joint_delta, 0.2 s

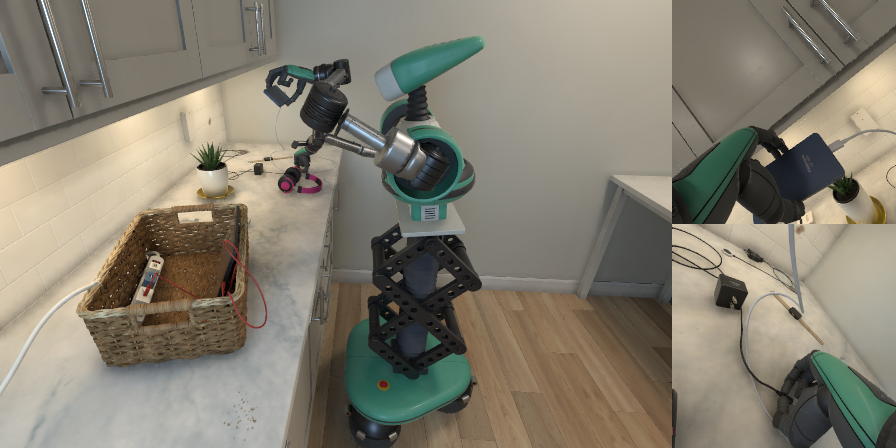R joints 7 50 4 118 18 -94 60, 462 -440 910, 4 -4 -100, 66 -75 6, 0, tips 18 35 106, 19 54 108, 7 44 67, -10 41 59, -21 40 53. L joints 124 3 -80 99 38 -99 84, 479 -139 1297, 69 -1 -72, -72 4 -69, 65, tips 15 -5 124, 23 -85 125, 6 -86 125, -10 -43 56, -22 -42 51. Torso joints 259. Base. Camera 211 1142 1494, 5 -88 -47, -100 -6 1

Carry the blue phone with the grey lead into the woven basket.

R519507508510514474492500t501505498i501494497m500500497r500501498l500501498 L500500501501500499500485t502473497i499513499m500511499r500500500l500500500
